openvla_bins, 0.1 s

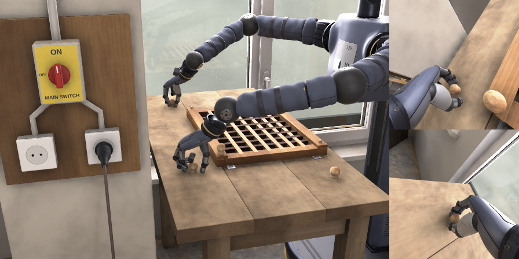R -93 -110 1834, 2 93 37, -84 -19 51, 14, tips 15 33 124, 23 61 124, 6 63 125, -10 40 58, -21 40 54. L -3 112 1266, 2 93 37, 95 10 -29, 38, tips 15 -20 125, 24 -73 125, 7 -73 125, -10 -40 66, -21 -39 59. Base. Camera 587, -2 -93 -37

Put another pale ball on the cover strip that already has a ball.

128 128 128 128 128 128 0 128 128 128 128 128 128 128 128 128 128 129 127 128 128 127 128 128 128 128 128 128 99 128 128 128 128 128 128 128 128 128 128 128 128 128 128 128 128 128 128
